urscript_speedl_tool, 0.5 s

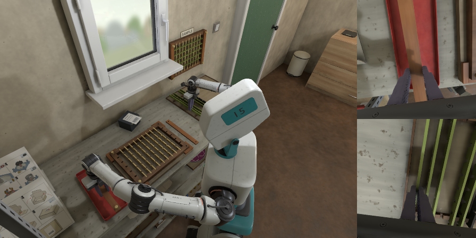R 121 1110 1273, 0 100 0, 71 0 71, 5. L -359 1036 527, 0 100 0, 71 0 71, 29. Base. Camera 1147, 2 69 72, 100 -2 0

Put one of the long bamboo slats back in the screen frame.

speedl(in_tool([-0.055, -0.074, -0.096, 0.00, 0.01, -0.27]), a=5) # right
rq_move(254) # right
speedl(in_tool([0.000, 0.000, 0.000, 0.00, 0.00, 0.00]), a=5) # left
rq_move(254) # left
set_base([0.000, 0.000, 0.000])
